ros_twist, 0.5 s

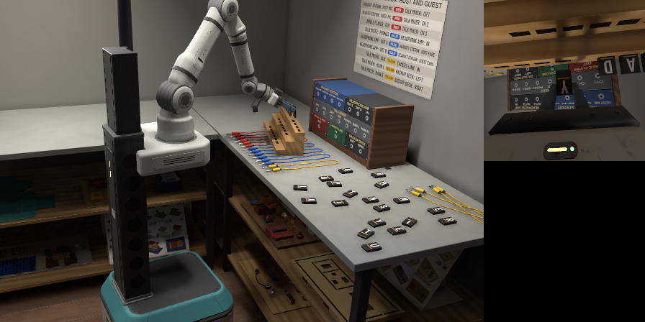R 637 44 168, 81 -35 -47, 40 91 0, 31. Base. Camera -636 -1766 796, 46 81 -38, 88 -48 3

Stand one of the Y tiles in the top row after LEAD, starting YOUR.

twist: {linear: {x: -0.002, y: 0.002, z: -0.045}, angular: {x: 0.01, y: 0.02, z: 0.02}}
gripper: {position: 0.022}
cmd_vel: {linear: {x: 0.000, y: 0.000}, angular: {z: 0.000}}
